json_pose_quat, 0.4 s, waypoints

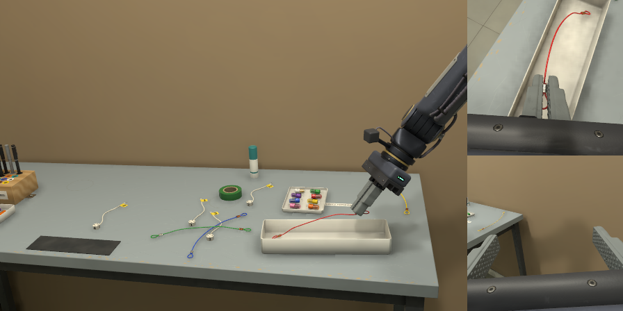R 379 -63 216, 54 84 -7, 84 -54 4, 110. L 153 512 96, -45 43 -78, 69 73 0, 5. Base. Camera -822 67 641, 73 58 -36, 60 -80 -7
{"right": {"position": [0.379, -0.063, 0.216], "rotation": [0.312, -0.636, -0.363, -0.606], "gripper": 0.110}, "left": {"position": [0.153, 0.512, 0.096], "rotation": [0.305, -0.348, -0.878, -0.122], "gripper": 0.005}, "base": [0.000, 0.000, 0.000]}

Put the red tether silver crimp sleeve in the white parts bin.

{"right": {"position": [0.379, -0.064, 0.216], "rotation": [0.312, -0.635, -0.363, -0.606]}, "left": {"position": [0.160, 0.499, 0.039], "rotation": [0.301, -0.349, -0.879, -0.122], "gripper": 0.000}}
